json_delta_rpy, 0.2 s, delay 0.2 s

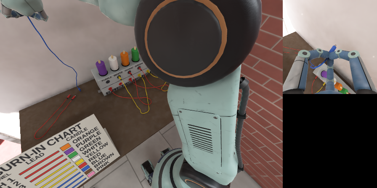R 623 311 560, 77 32 -55, 44 -90 9, 1, tips 0 -9 134, 4 3 131, -8 6 134. Base. Head -28 54. Camera 38 176 710, 52 -28 -81, -47 -88 0

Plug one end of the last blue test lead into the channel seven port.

{"arm": {"position": {"x": -3.1, "y": 0.8, "z": 42.5}, "rotation": {"roll": 2.0, "pitch": -3.7, "yaw": 0.5}}}
